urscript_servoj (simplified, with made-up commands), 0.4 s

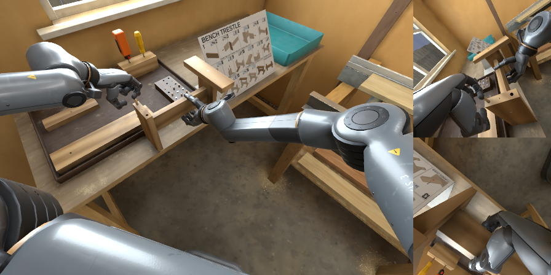R joints 83 12 -112 67 6 -10 -81, 624 247 947, 54 84 -2, 0 -2 -100, 63, tips 17 8 124, 27 87 125, 6 87 124, -16 88 121. L joints 98 123 -119 135 70 -28 27, 481 383 1054, 8 -1 -100, -97 24 -8, 9, tips 17 -29 108, 25 -64 109, 6 -44 75, -13 -40 66. Torso joints 719. Base. Camera 121 21 1465, 57 17 -80, 29 -96 0
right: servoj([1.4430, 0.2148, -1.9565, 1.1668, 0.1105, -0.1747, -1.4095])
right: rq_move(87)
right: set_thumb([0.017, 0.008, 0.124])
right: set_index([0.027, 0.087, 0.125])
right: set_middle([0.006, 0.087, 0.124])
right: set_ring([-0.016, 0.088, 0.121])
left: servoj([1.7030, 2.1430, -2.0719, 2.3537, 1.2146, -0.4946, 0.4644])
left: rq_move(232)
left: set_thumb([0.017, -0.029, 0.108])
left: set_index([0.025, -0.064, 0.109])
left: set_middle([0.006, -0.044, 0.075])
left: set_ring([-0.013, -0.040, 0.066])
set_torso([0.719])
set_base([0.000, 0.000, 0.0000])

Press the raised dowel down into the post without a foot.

right: servoj([1.4434, 0.2127, -1.9622, 1.1656, 0.1158, -0.1712, -1.4082])
right: rq_move(126)
right: set_thumb([0.021, 0.057, 0.111])
right: set_index([0.028, 0.061, 0.122])
right: set_middle([0.003, 0.070, 0.121])
right: set_ring([-0.020, 0.081, 0.121])
left: servoj([1.6746, 2.1123, -2.1058, 2.3371, 1.1348, -0.4452, 0.5249])
left: rq_move(231)
left: set_thumb([0.018, -0.029, 0.108])
left: set_index([0.026, -0.063, 0.109])
set_base([0.000, 0.000, -0.0005])
